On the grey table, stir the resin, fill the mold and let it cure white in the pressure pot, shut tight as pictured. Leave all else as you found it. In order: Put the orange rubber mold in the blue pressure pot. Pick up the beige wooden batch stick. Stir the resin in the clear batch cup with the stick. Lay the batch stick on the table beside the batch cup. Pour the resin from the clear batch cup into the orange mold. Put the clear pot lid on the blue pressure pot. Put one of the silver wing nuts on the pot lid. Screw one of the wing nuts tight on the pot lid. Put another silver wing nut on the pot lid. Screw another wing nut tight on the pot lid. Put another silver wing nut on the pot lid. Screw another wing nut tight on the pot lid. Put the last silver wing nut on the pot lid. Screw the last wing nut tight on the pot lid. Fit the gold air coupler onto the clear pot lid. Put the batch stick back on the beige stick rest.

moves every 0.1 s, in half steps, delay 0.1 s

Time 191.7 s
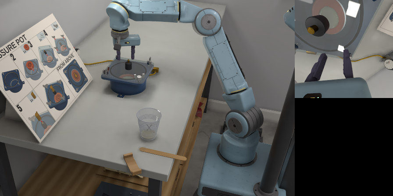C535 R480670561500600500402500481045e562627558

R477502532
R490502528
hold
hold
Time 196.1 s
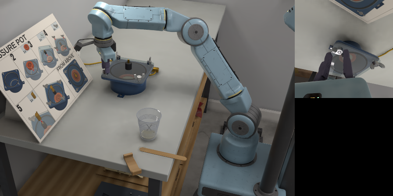C535 R468669537501600500462500592030e548630543

hold
R500504500
R500500500
hold
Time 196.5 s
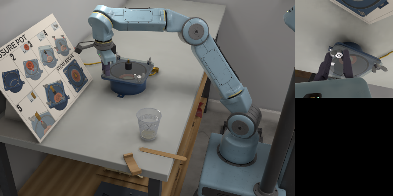C535 R468671537501600500462500592030e549630544

R500500500500500500470
R502500498
R503500497
R500500498
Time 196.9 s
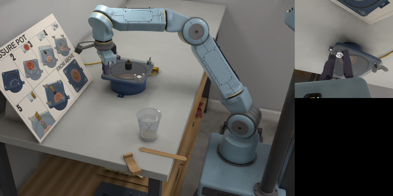C535 R468671537501600500462500592021e549630544

hold
R500500500500508500500
R500500500500520500500
R502500500500534500500
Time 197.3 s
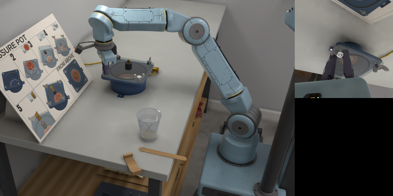C535 R469671536501600500463500593018e549630544

R502500500500548500500
R504500501500556500500
R506500499500558500500
R506500499498552500500e506496499
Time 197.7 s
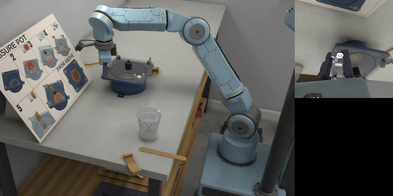C535 R468671537500600500490500599029e549629542

R509500498498538500500
R511500498500524498500
R511498498500512498500
hold
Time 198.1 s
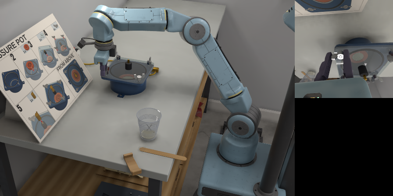C535 R468671537499600500510500599029e550629542

hold
R509498498498492498510
R509498498498480498503
R508498500500464498500
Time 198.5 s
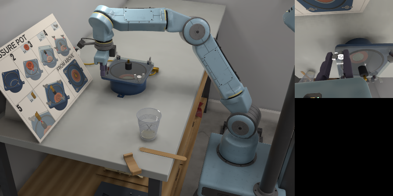C535 R468671537499600500507500600028e550629542

R506498499500450498500
R506498501500450498500
R504496501500462498500
R503476503500478498500
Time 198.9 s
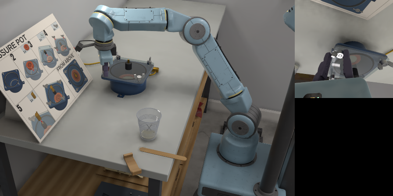C535 R468671537499600500474499597032e550629543

R503452505500488498500e490506498
R514450511503474495500
R528458521506454493500
R537468527508438492500
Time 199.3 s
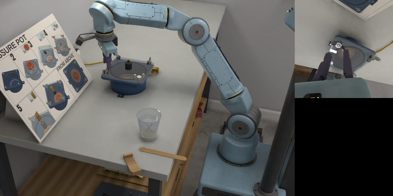C535 R470662539502600502457499590032e549630542

R542474532508430490500
R544480532510426490500
R546484533510424492500
R547488535512424492500e556472508
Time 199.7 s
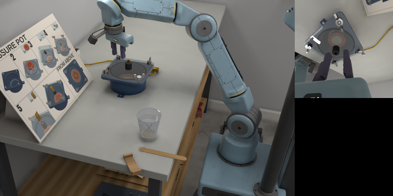C535 R478657544505600509421498562032e555625542

R547494537513428495500e562472508
R549496538513428497500
R551496538515426499500
R551496540514424501500
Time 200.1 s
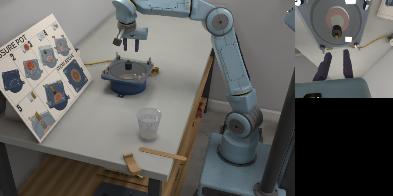C535 R490655554498598521400498503032e569619543

R549498538512426501500
R547498535512430503500
R548498533511430505500
R544498532511434507500
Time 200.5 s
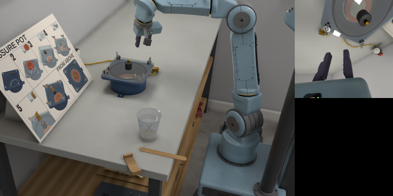C535 R500655562483596524414498450032e587613536

R539498529509440506500
R537498527509444506500
R539502527508442508500
R539510527507442508500
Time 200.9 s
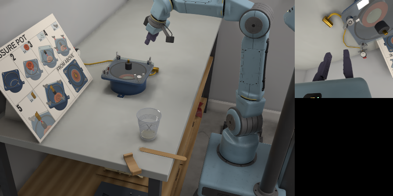C535 R508655567470593520440498420032e597610522

R532530521505452505500e518500485
R525556516505464505500
R513582507503480503500
R505598503502492500500
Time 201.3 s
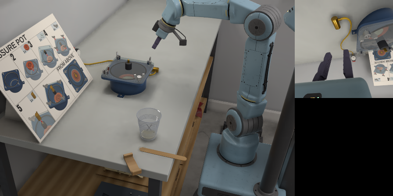C535 R515664572459590511474500403032e601610518

R500590500
R500570500
R500538500
hold
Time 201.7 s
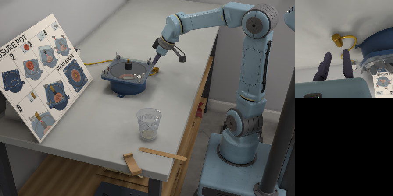C535 R515681573459591510476500403032e599610521

hold
R500500500
R500502500
R498514500
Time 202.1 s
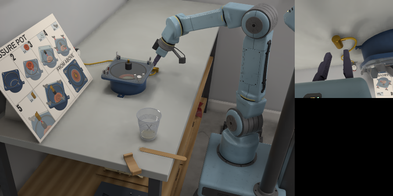C535 R515682572459590510476500403032e599610521

R494528499
R492534500
R492534500
R494528499
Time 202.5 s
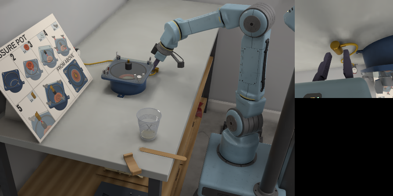C535 R514687572459590510476500403032e598610524

R496516499
R498506502
hold
R500500500
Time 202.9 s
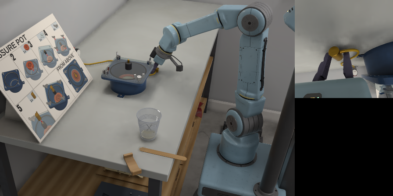C535 R513691572459590510476500403032e597610527

R500500498500500500468
hold
R500500500
hold
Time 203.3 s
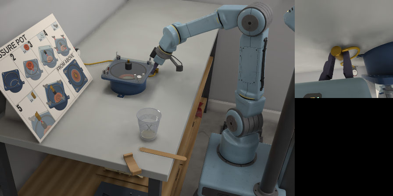C535 R513691572459590510476500403022e597610526

hold
hold
R500484500
R498466502500498498500
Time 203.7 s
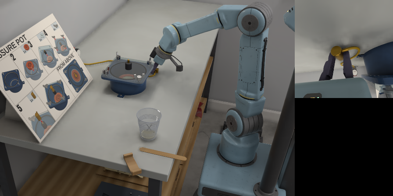C535 R513691572459590510476500403021e597610526

R483446502500484492500
R465434502499470485500
R451428501498460479500
R444430502499452475500
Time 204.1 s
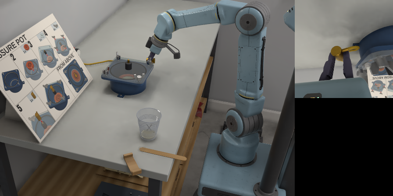C535 R510680573463593506487501401021e595611528

R440436503502450474500
R440446503506450475500
R444464504510450475500
R444476504513448476500
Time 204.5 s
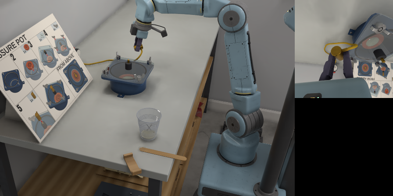C535 R498666573481598498523502403021e583615544

R446486502515450479500
R444490502517450479500
R446492504517450479500
R446492504517450479500
